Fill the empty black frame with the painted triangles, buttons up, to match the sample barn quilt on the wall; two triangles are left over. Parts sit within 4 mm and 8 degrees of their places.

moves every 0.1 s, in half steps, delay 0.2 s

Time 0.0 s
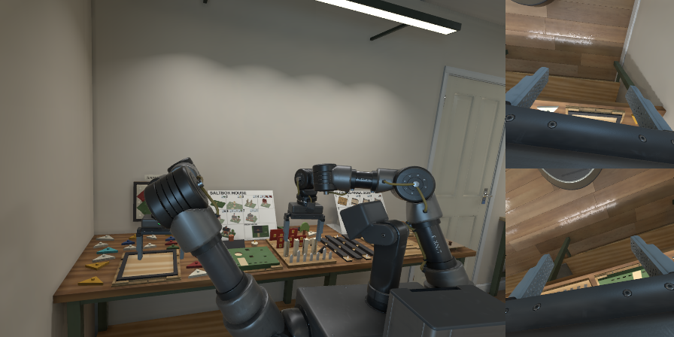C508 R550591466500600500402500481110e615528431 L437600436500600500402500481110e465535378

hold
R500498500 L500498500
R500492500e500492500 L500492500e500492500
R500486500e500484500 L500484500e500484500
R500478500e502476501 L500476500e498476499
R502470501e500470500 L503470499e498470499
R502462501e500462500 L502464501e498462499
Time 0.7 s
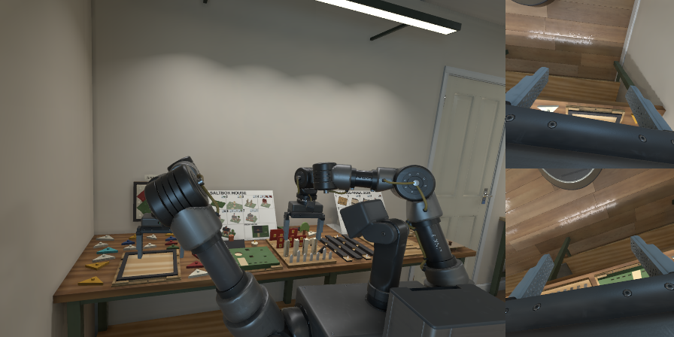C508 R550589466500600500402500481110e614526431 L437598436500600500402500481110e465533378

R500454500e500456500 L500456500e500456500
R501450498e499454497 L500450500e504452501
R501444498e497454495 L501442498e509450503
R500446500e497454495 L501444498e508450503
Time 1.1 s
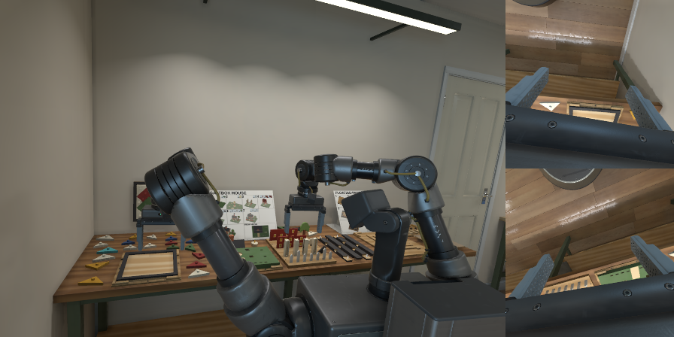C508 R550581466500600500402500481110e614517431 L437591436500600500402500481110e465524378

R502448501e499454497 L500448500e503452503
R502452501e500454500 L500454500e499454502
R500456500e500454500 L500456500e500456500
R500456500e500454500 L502456501e500454500
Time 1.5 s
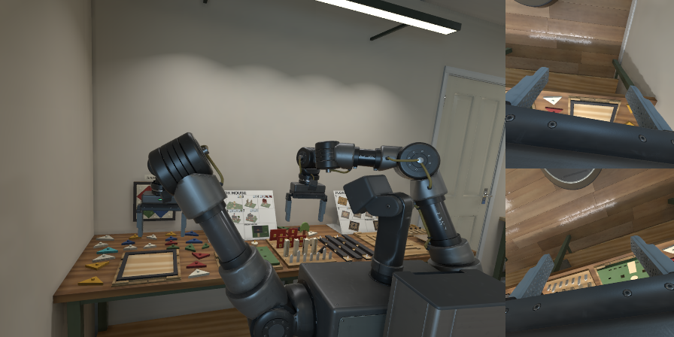C508 R550570466500600500402500481110e614508430 L437580436500600500402500481110e466515378

R500456500e500454500 L502456501e498454499
R500454500e500454500 L502454501e498454499
R502456501e501454503 L500456500e498456499
R500452500e500454500 L500452500e500454500
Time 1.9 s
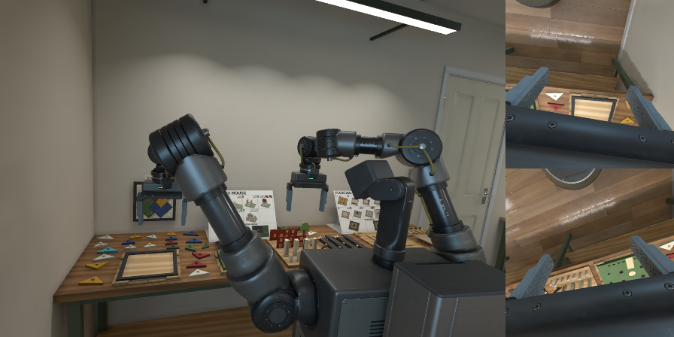C508 R550562466500600500402500481110e614499430 L438571436500600500402500481110e466506378

R500454500e500454500 L500454500e500454500
R500456500e500454500 L500454500e500454500
R503454499e500454500 L500454500e500454500
R503452499e500454500 L500454500e500454500
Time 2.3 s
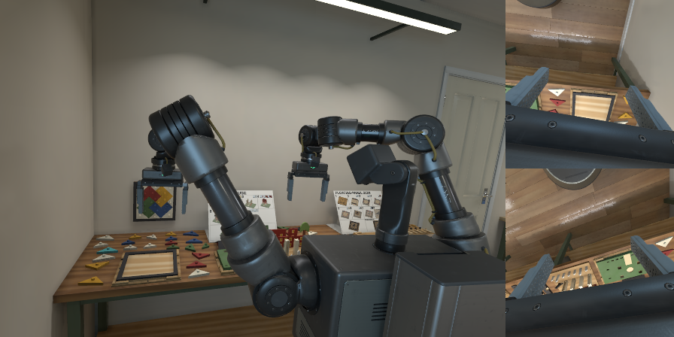C508 R550553466500600500402500481110e614490430 L437562436500600500402500481110e466497378

R500454500e500454500 L500454500e500454500
R500456500e499454502 L501456498e498456499
R500454500e500454500 L500452500e500454500
R500452500e500454500 L502452501e500454500
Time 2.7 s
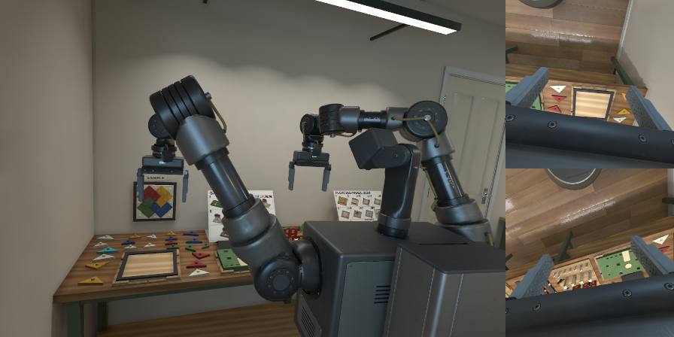C508 R550544466500600500402500481110e614482430 L437553436500600500402500481110e466488378

R500454500e500454500 L502454501e500454500
R502454501e500454500 L503454499e500454500
R502454501e500454500 L500454500e500454500
R500452500e501454498 L500452500e502454501
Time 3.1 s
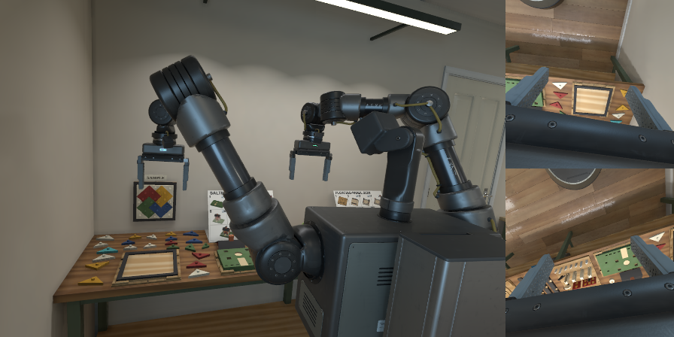C508 R550534466500600500402500481110e614473430 L438543436500600500402500481110e466479378

R501456498e500456500 L500456500e500456500
R500458500e501456503 L500458500e498456499
R500456500e500454500 L500454500e500454500
R500454500e500454500 L500452500e500454500
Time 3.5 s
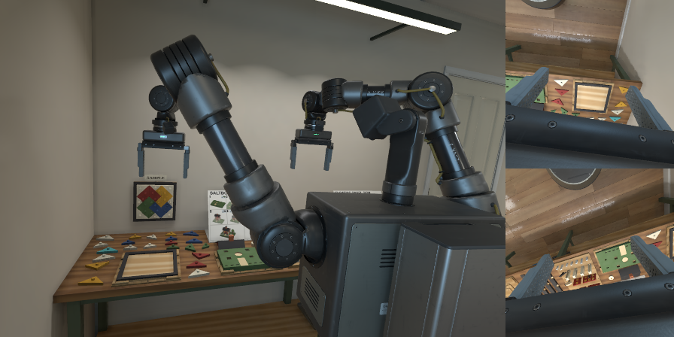C508 R550526466500600500402500481110e614464430 L437535436500600500402500481110e466470378

R503454499e500454500 L500454500e500454500
R503454499e500454500 L503456499e500456500
R502456501e500454500 L502456501e498456499
R500454500e500454500 L502454501e500454500
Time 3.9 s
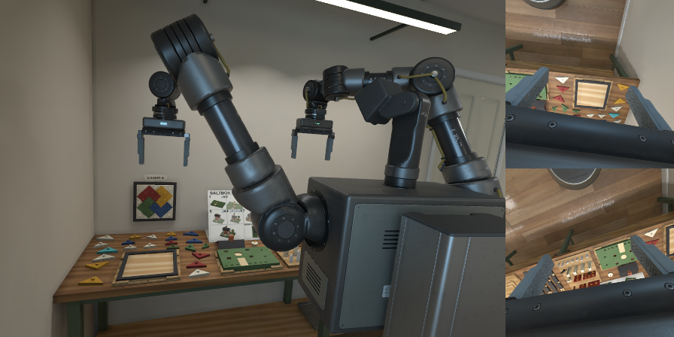C508 R550517466500600500402500481110e614455430 L437527436500600500402500481110e466461378

R500454500e499454502 L500454500e500454500
R500454500e500454500 L500454500e500454500
R500456500e500454500 L500454500e498454499
R500458500e501454503 L500458500e496456499
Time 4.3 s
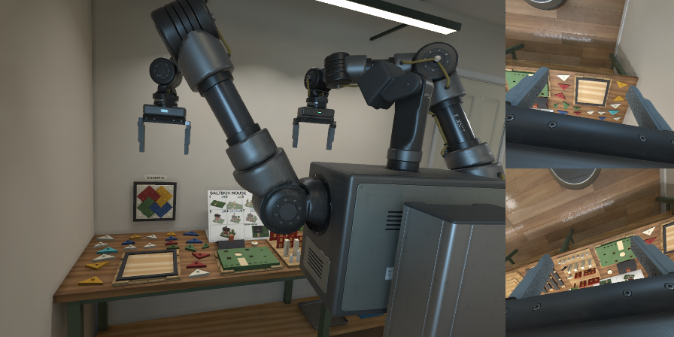C508 R550508466500600500402500481110e614446430 L437518436500600500402500481110e466452378

R500464500e502456507 L501464498e491460495
R502472501e502464507 L500472500e493468496
R500480500e503476503 L500480500e497478497
R500488500e500488500 L500488500e500488500
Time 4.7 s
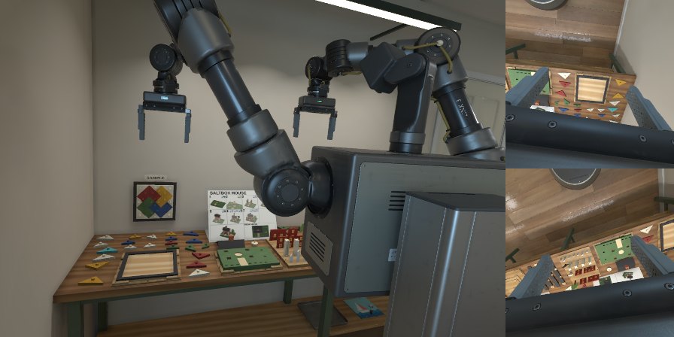C508 R550500466500600500402500481110e614437431 L437510436500600500402500481110e465444378

hold
hold
hold
hold
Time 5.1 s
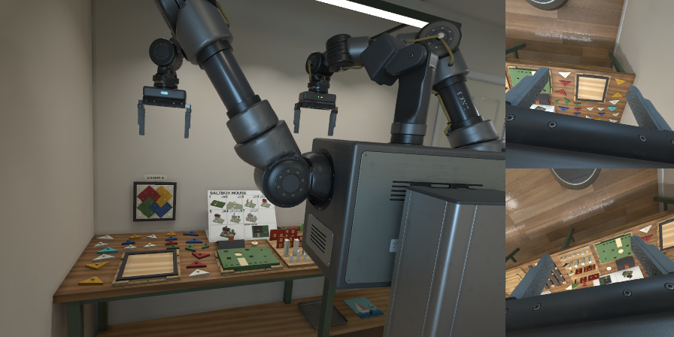C508 R550498466500600500402500481110e614436431 L437508436500600500402500481110e464443378

L499500497
L493500489502496501500
L485504480504494499500
L476506471506490500500e489510465
L468512464509488499500e487514456
L462516456509486499500e484518446
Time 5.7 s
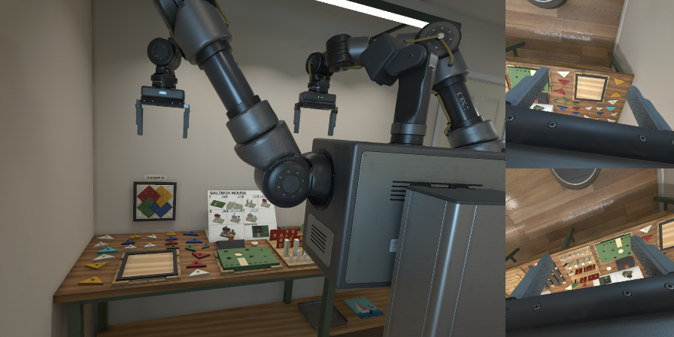C508 R550498467500600500402500481110e614436431 L436509433500600502402501478110e463444374

L460522451511486497500e479526438
L459530446512484496500e475534430
L458542444513482494500e472544425
L460552444515480494500e470552425
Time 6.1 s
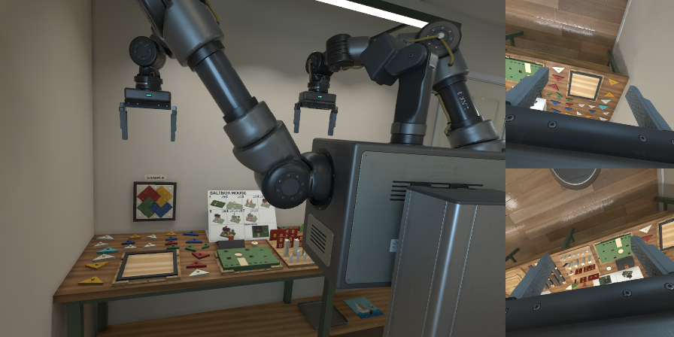C508 R550498466500600500402500481110e615436431 L428512425501600509405504469110e459449362

L463564447515480492500e469560424
L467574453516482491500e466570425
L475584462515484488500e464580431
L483592475515484486500e462590437
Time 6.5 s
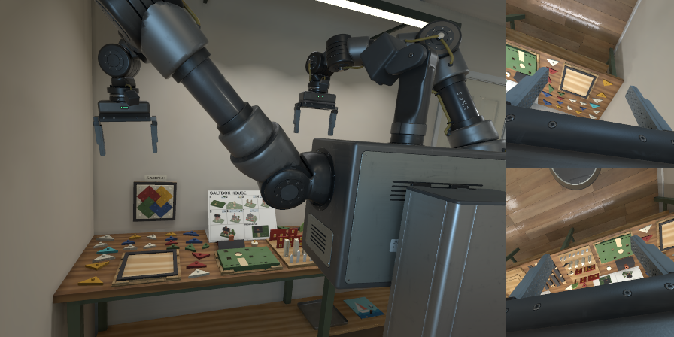C508 R550498466500600500402500481110e615435431 L420523414505598519410513458110e453461347

L493598489515486486500
L503604505516490484500
L513606519516492484500e462604468
L522608535514494484500e457612483
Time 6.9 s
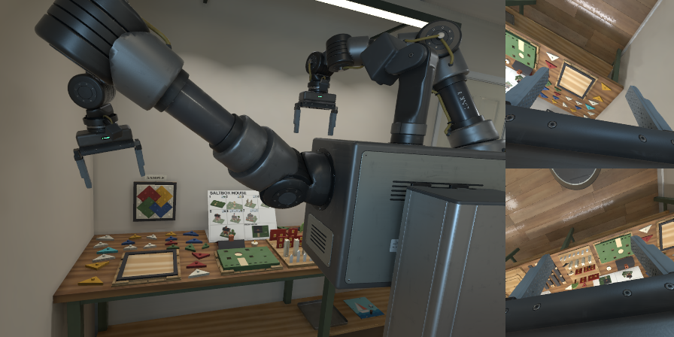C508 R550498466500600500402500481110e615436431 L417542410511595531416526451110e445479336

L532614549511498485500e454612504
L542622563505502485500e450606530
L554630571498506487500e447606550
L560630573490510492500e447600577
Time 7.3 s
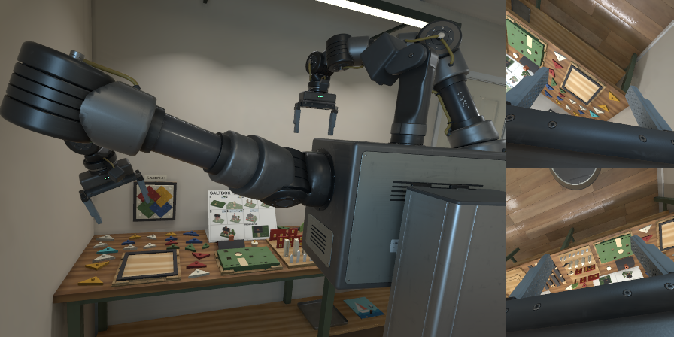C508 R550498466500600500402500481110e614436431 L423567419522589539422540452110e436501336

L564624568484514499500e451586591
L563614559480518504500e457566604
L559600549478522508500e465550611
L549582542478522514500e474534609
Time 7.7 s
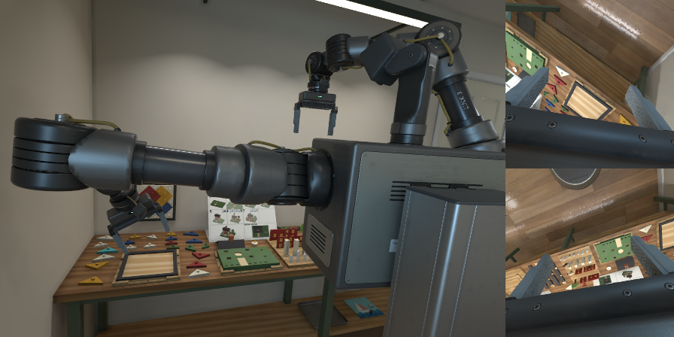C508 R550498466500600500402500481110e614436431 L433589431528591531420540455110e426518353

L540568537481524519500
L530554531482524521500
Re502500501 L520542528486522523500e495504591
L511530525489520521500e496494581
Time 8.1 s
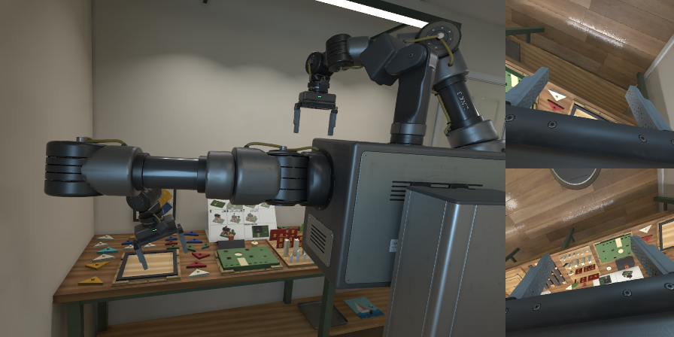C508 R550498466500600500402500481110e614436431 L442605439522597513410526464110e422524373

L503520522490518522500e499486573
L499514516491516520500e502488562
L496508511494512517500e502488545
L495504509496510513500e503490535
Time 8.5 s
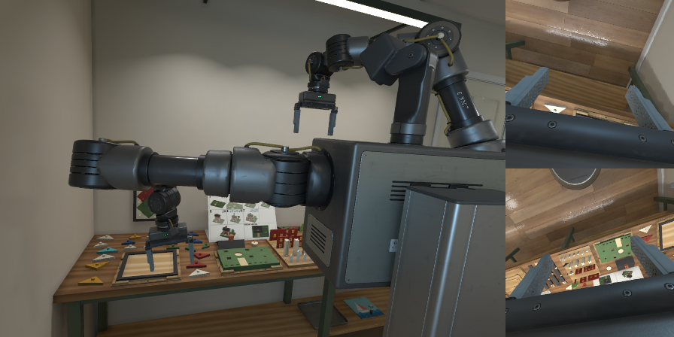C508 R550498466500600500402500481110e614436431 L444611444509600503404510475110e422522388

Re501500503 L496502507497508509500e503492528
L499502504498504506500
hold
hold
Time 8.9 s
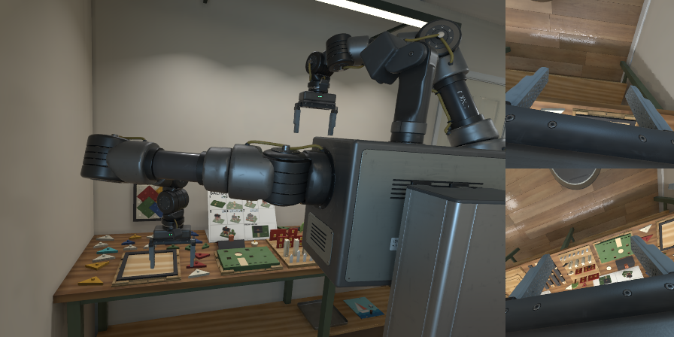C508 R550498466500600500402500481110e615435432 L443612445501600500402501481110e423521393

hold
B500500506
B500500521
L499500497 B500500539
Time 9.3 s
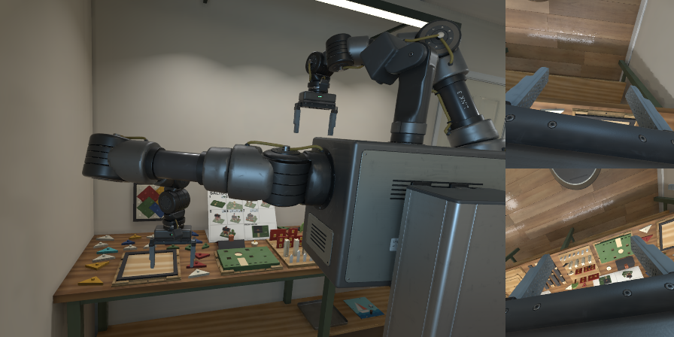C508 R550498466500600500402500480110e614435432 L443612445500600500402500481110e423521393

B500500555
R494498494 L496500494 B500500564
L497500495 B500500567
B500500562
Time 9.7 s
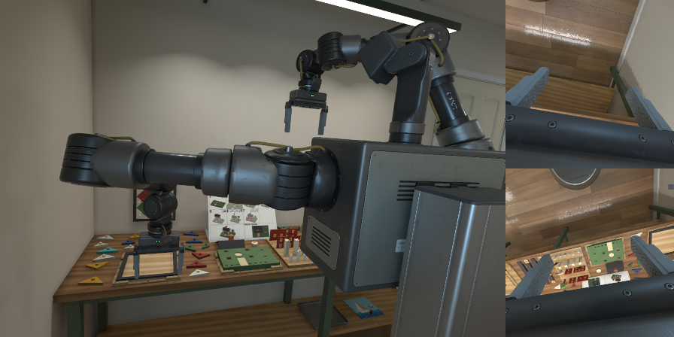C508 R537498461500600500406500467110e606435435 L434612424500600500406500467110e422521369

B500500553
B500500538
B500500520
L503498505 B503500506
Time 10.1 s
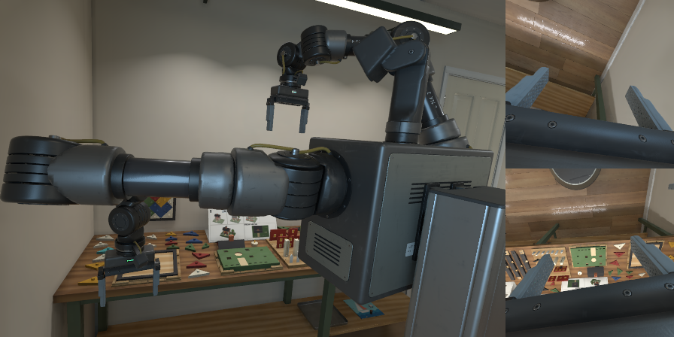C508 R524498451500600500412500452110e596435438 L428612398500600500412501452110e425521344

R503502505 B509500499
R502502507 L500500506 B518500499
R499502508 B527500499
B536500500
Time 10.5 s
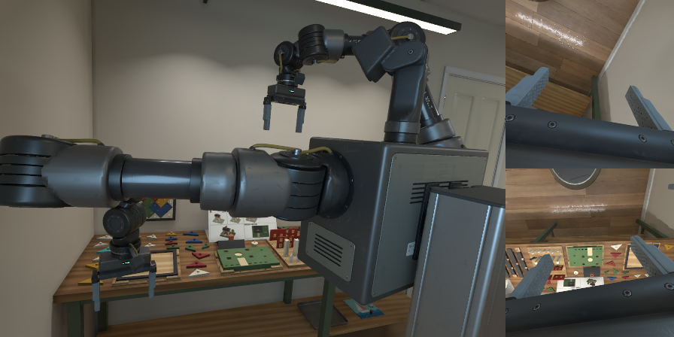C508 R522498455500600500413500451110e594435441 L427612402500600501413500451110e424521345

B544500500
B550500500
B557500500
L501500503 B562500500
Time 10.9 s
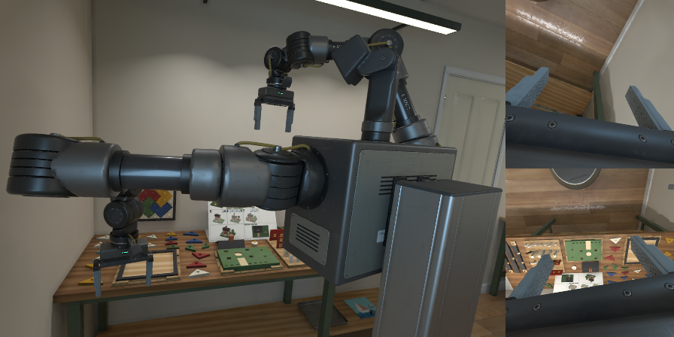C508 R514498469500600500413500451110e586435457 L418612417500600500413500451110e415521361

B567500500
B569500500
B571500501
B574500501
